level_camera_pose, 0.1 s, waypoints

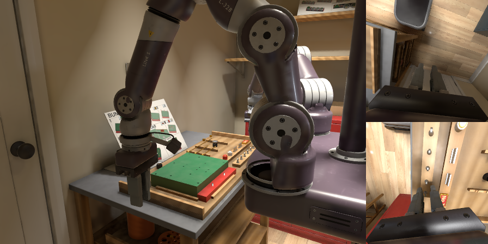R 344 399 1276, 0 100 -1, -96 0 29, 20. L -107 316 556, 0 100 0, -44 0 -90, 20. Base. Camera 494, -1 24 97, 100 3 0
R586600569500600499404500529020 L473579389500600500456500410020 B500500500

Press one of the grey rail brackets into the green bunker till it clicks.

R591605577500600499416501554020 L473579389500600499456499410021
